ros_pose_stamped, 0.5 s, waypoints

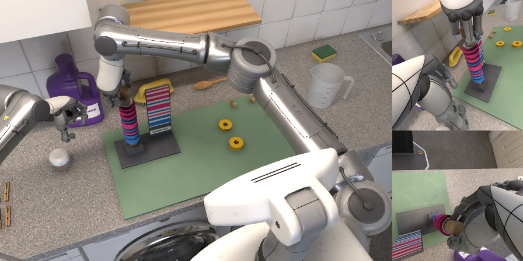R 691 82 301, 36 -31 -88, -56 69 -47, 32, tips 15 26 134, 27 74 135, 7 75 135, -11 46 61. L 654 235 245, -18 -19 -97, -72 69 0, 23, tips 15 -23 122, 17 -78 124, 7 -48 80, -11 -44 71. Camera -78 221 1054, 57 -28 -77, -41 -91 3
right_pose: {position: {x: 0.6913, y: 0.0823, z: 0.3010}, orientation: {x: -0.334, y: 0.911, z: -0.212, w: 0.119}}
right_gripper: {position: 0.0320}
right_thumb: {thumb_x: 0.0146, thumb_y: 0.0262, thumb_z: 0.1338}
right_index: {index_x: 0.0265, index_y: 0.0738, index_z: 0.1351}
right_middle: {middle_x: 0.0070, middle_y: 0.0750, middle_z: 0.1349}
right_ring: {ring_x: -0.0111, ring_y: 0.0460, ring_z: 0.0610}
left_pose: {position: {x: 0.6536, y: 0.2354, z: 0.2446}, orientation: {x: 0.390, y: -0.911, z: 0.052, w: 0.121}}
left_gripper: {position: 0.0231}
left_thumb: {thumb_x: 0.0152, thumb_y: -0.0235, thumb_z: 0.1222}
left_index: {index_x: 0.0173, index_y: -0.0781, index_z: 0.1239}
left_middle: {middle_x: 0.0066, middle_y: -0.0475, middle_z: 0.0797}
left_ring: {ring_x: -0.0108, ring_y: -0.0436, ring_z: 0.0710}

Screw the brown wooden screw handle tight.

right_pose: {position: {x: 0.6905, y: 0.0806, z: 0.3011}, orientation: {x: -0.773, y: 0.588, z: -0.117, w: 0.207}}
right_gripper: {position: 0.0331}
right_thumb: {thumb_x: 0.0147, thumb_y: 0.0260, thumb_z: 0.1338}
right_index: {index_x: 0.0255, index_y: 0.0753, index_z: 0.1351}
right_middle: {middle_x: 0.0070, middle_y: 0.0759, middle_z: 0.1349}
right_ring: {ring_x: -0.0110, ring_y: 0.0436, ring_z: 0.0688}
left_pose: {position: {x: 0.6535, y: 0.2356, z: 0.2447}, orientation: {x: 0.390, y: -0.911, z: 0.052, w: 0.121}}
left_gripper: {position: 0.0228}
left_thumb: {thumb_x: 0.0150, thumb_y: -0.0232, thumb_z: 0.1222}
left_index: {index_x: 0.0173, index_y: -0.0777, index_z: 0.1239}
left_middle: {middle_x: 0.0066, middle_y: -0.0476, middle_z: 0.0797}
left_ring: {ring_x: -0.0107, ring_y: -0.0435, ring_z: 0.0709}
